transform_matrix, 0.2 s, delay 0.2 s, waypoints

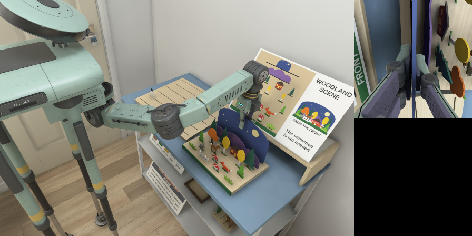R 686 -382 155, -2 -1 -100, -100 1 2, 2. Base. Camera 2 -839 824, 46 62 -63, 81 -59 1
matrix: -0.013 -1.000 -0.019 0.686 -1.000 0.013 -0.006 -0.382 0.007 0.019 -1.000 0.155; gripper: 0.002
base: 0.000 0.000 0.000

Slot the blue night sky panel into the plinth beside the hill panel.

matrix: -0.012 -1.000 -0.017 0.686 -1.000 0.012 -0.009 -0.384 0.009 0.017 -1.000 0.157; gripper: 0.000
base: -0.001 0.000 0.000
